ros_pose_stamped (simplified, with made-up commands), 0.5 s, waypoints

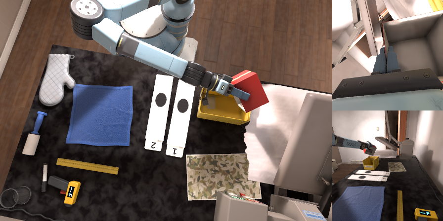R 511 -516 293, 97 -18 -14, -4 49 -87, 7. Camera 252 -818 1106, -4 22 -97, 98 19 0
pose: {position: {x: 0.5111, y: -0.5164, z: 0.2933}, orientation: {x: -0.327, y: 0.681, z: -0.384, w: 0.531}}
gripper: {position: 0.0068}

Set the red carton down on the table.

pose: {position: {x: 0.5009, y: -0.5438, z: 0.3033}, orientation: {x: -0.447, y: 0.702, z: -0.396, w: 0.388}}
gripper: {position: 0.0045}
